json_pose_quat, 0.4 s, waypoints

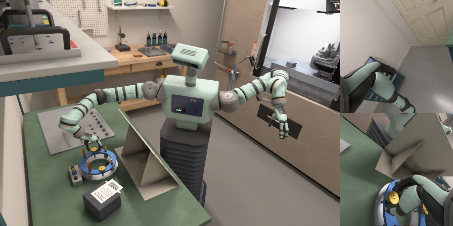R 453 -428 80, 0 1 -100, -32 95 1, 36, tips 13 15 105, 20 64 105, 6 63 105. L 331 448 304, 0 0 -100, -91 -42 0, 81, tips 13 10 103, 18 -89 104, 3 -90 105. Base. Camera 1303 157 882, -85 -18 -50, -24 97 5
{"right": {"position": [0.453, -0.428, 0.080], "rotation": [0.003, -0.161, 0.987, 0.006], "gripper": 0.036, "thumb": [0.013, 0.015, 0.105], "index": [0.020, 0.064, 0.105], "middle": [0.006, 0.063, 0.105]}, "left": {"position": [0.331, 0.448, 0.304], "rotation": [0.001, -0.843, 0.538, 0.001], "gripper": 0.081, "thumb": [0.013, 0.010, 0.103], "index": [0.018, -0.089, 0.104], "middle": [0.003, -0.090, 0.105]}, "base": [0.000, 0.000, 0.000]}

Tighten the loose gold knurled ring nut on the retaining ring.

{"right": {"position": [0.452, -0.428, 0.080], "rotation": [0.001, -0.191, 0.982, 0.002], "gripper": 0.037}, "left": {"position": [0.329, 0.448, 0.304]}}
